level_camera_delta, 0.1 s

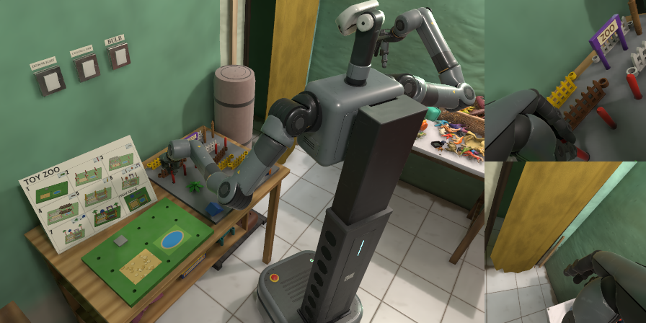R 616 622 1476, 1 100 0, -9 0 100, 96, tips 17 -13 122, 29 106 123, 6 107 125, -18 107 121. L -272 1024 1163, -1 100 0, 62 0 -79, 0, tips 18 -39 123, 24 -52 123, 6 -58 125, -13 -41 58. Base. Camera 1107, 2 64 77, 100 -3 0

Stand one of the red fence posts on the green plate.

R500500500t500500500 L495478481500495500499t500489496i500503498m500508497r500499498 B500500500
